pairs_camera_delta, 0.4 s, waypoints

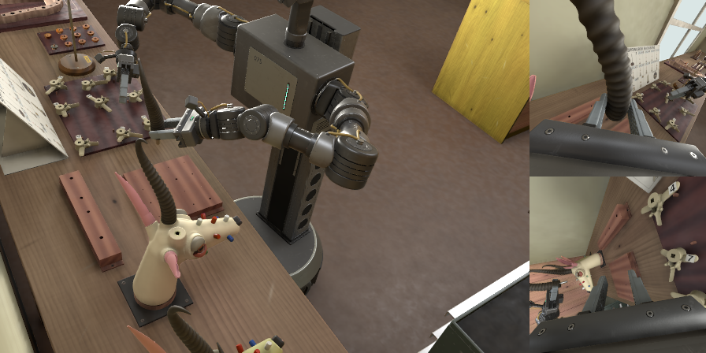R -452 -255 1615, 0 96 -27, -32 26 91, 37. L -276 -121 1304, -95 5 31, 21 -65 73, 35. Base. Camera 1162, 13 -72 -68

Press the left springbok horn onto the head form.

R: position x=+0 y=+0 z=+0 rotation rx=+0.0 ry=+0.0 rz=+0.1 | L: position x=+92 y=+33 z=-120 rotation rx=+0.0 ry=+0.1 rz=-0.1 grip=-34 | base forward=+0 left=+0 turn_left=+0.0
